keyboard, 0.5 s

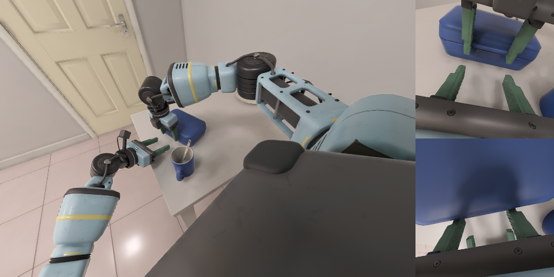R -165 429 418, 5 100 6, 82 0 -58, 67. L -197 443 376, 54 36 76, 82 -1 -58, 62. Camera 479, 0 74 68, 100 0 0

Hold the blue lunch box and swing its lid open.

R> x10 L> d14 f7 w20 i1 e1 l1 x5
